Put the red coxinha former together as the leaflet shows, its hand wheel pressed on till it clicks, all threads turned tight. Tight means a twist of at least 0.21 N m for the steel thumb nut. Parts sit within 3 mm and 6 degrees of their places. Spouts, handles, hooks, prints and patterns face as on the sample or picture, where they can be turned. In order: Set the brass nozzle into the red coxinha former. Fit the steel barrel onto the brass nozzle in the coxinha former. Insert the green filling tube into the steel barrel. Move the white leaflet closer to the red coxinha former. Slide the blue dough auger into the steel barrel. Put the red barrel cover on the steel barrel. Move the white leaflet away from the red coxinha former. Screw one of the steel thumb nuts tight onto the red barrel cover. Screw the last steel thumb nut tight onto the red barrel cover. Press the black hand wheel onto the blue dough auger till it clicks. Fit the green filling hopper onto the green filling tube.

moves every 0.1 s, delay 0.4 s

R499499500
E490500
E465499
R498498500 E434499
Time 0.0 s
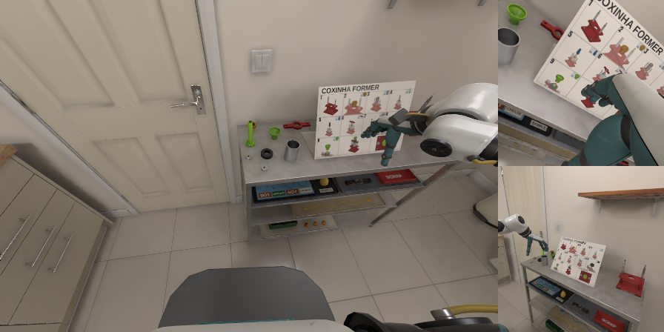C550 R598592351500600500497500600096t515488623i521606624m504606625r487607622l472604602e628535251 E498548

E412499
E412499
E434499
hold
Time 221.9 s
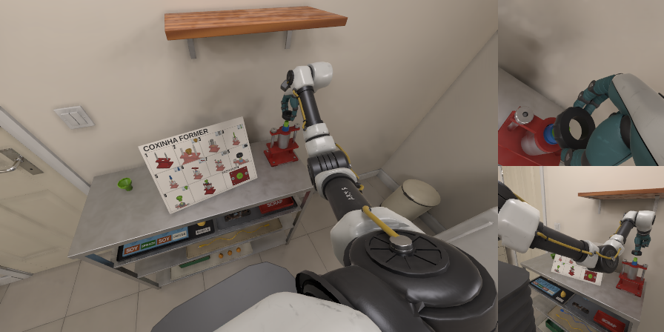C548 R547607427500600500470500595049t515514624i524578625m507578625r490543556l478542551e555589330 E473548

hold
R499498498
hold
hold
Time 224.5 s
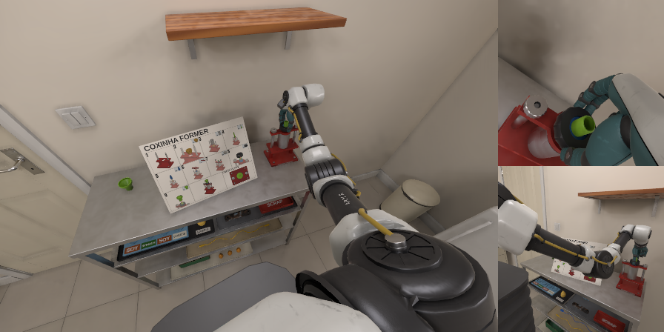C548 R547621429500600502470498596048t516514624i525577625m506578625r490543556l478542551e555593329 E473548

hold
R499500502500500500500
hold
hold
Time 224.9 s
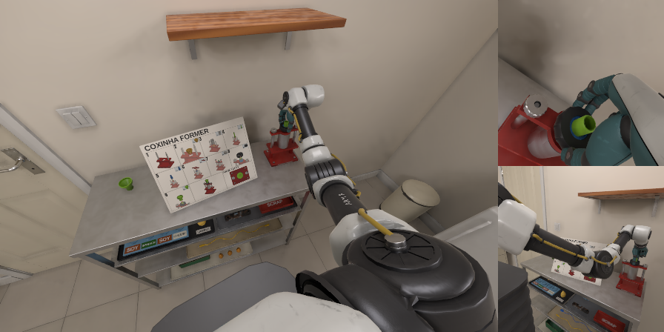C548 R547621429500600502471498596048t515514624i525577625m506578625r490543556l478542551e555593329 E473548

hold
hold
hold
R499499498
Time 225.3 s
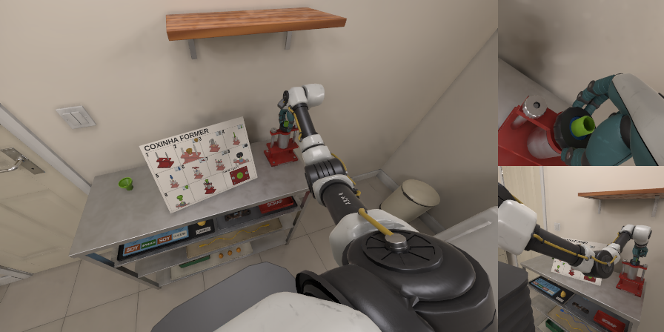C548 R547621429500600502471498596048t515513624i526576625m506577625r490543556l478542551e555593328 E473548

R499496496
R499493496
R499491497
Rt508557475m499472489
hold
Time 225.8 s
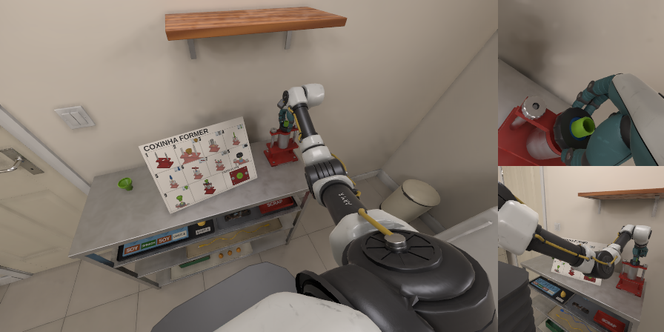C548 R547621428500600502471498596048t514514624i526576625m506577625r490543556l478542551e555594328 E473548

hold
R499499498t504532493i497485497m499485496
R499502498t499500500i500499500m500499500
R499503498t500498500i500502500m500502500
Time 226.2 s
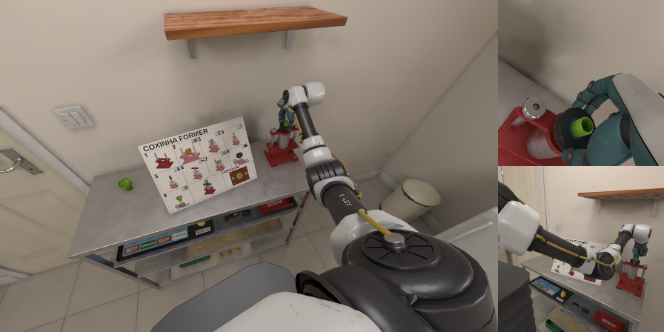C548 R546620427500600502471498596048t514514624i526576625m507577625r490543556l478542551e555594326 E473548

Rt500497499i501504500m500504500
Rt501491499i500510500m500510500r500499502l500499501
R500499498t501482499i499521499m500522499r500500504l501498505
Rt501488500i498514500m500516500r500499504l500499504
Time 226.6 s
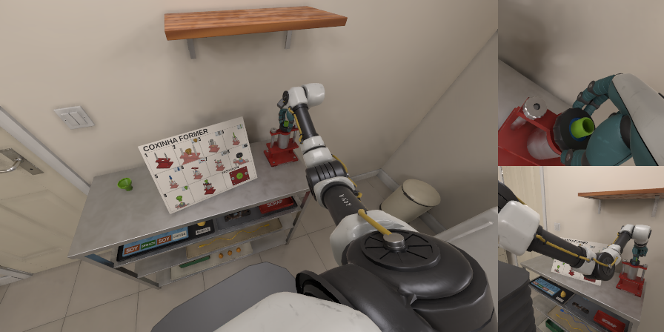C548 R546620427500600502471498596052t514511624i525578626m506579626r490543556l478542551e555594327 E473548

R500496498t501496500i498506499m500505499r500497504l501498504
R500489498i499498500r500498504l500499504
R499479498t500503501m500496500r500498504l501499504
R499468498500501500500r500500502
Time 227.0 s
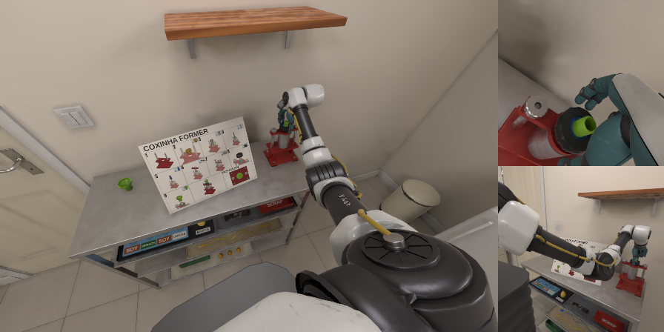C548 R546621427500600502471498596085t515497624i525596625m507598625r490542560l478540554e555594326 E473548

R497462496500502500500r500500502
R494463491500503500500l500500501
R489469484499505500500r500500502
R482474474499506500500
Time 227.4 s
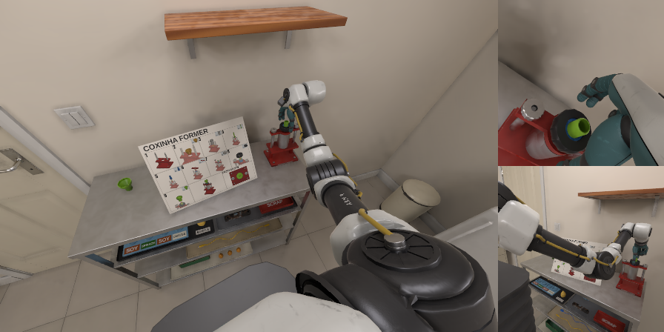C548 R546615427500600502471498596080t515499624i524594625m506594625r490540564l479539559e555593328 E473548

R476475467499508500500
R475478464500508500500
R477479467500507500500
R482484474499505500500
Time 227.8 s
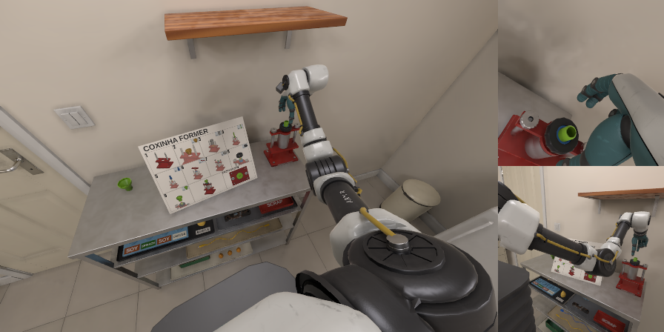C548 R543603422500600502477498597079t515500625i524594625m506594625r490540566l478539559e554592328 E473548

R486487481499504500500
R492493490
R497496495
hold
